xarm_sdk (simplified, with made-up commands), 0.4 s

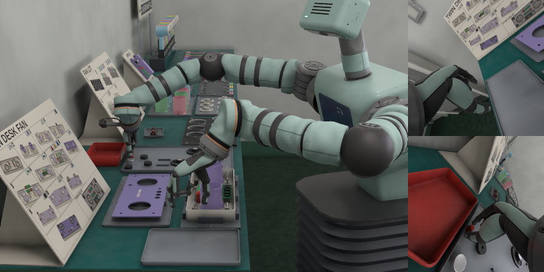R 624 -471 22, -1 0 -100, -26 -96 0, 10, tips 13 23 105, 13 55 105, 5 37 62. L 569 219 132, 0 0 -100, -100 0 0, 36, tips 13 -6 104, 13 -73 105, 5 -36 62. Base. Camera 781 1331 618, -21 -93 -29, -98 22 -1
right.set_servo_cartesian([623.6, -471.1, 21.9, 179.9, 0.4, -15.3])
right.set_gripper_position(109)
right.move_thumb(12.6, 22.8, 104.5)
right.move_index(13.1, 55.0, 105.3)
right.move_middle(5.5, 36.7, 62.2)
left.set_servo_cartesian([569.4, 218.7, 132.2, 179.9, 0.0, -90.1])
left.set_gripper_position(380)
left.move_thumb(12.9, -6.0, 104.2)
left.move_index(13.1, -72.9, 104.9)
left.move_middle(5.2, -36.4, 62.4)
base.move(0.0, 0.0, 0.0)

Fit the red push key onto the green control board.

right.set_servo_cartesian([623.1, -470.5, 21.8, 179.9, 0.3, -15.2])
right.set_gripper_position(38)
right.move_thumb(12.6, 28.9, 104.5)
right.move_index(13.1, 51.0, 105.3)
right.move_middle(5.5, 36.7, 61.9)
left.set_servo_cartesian([569.2, 218.9, 132.3, 179.9, 0.0, -90.1])
left.set_gripper_position(382)
left.move_thumb(13.0, -5.8, 104.2)
left.move_index(13.2, -73.1, 104.9)
left.move_middle(5.1, -36.6, 61.6)
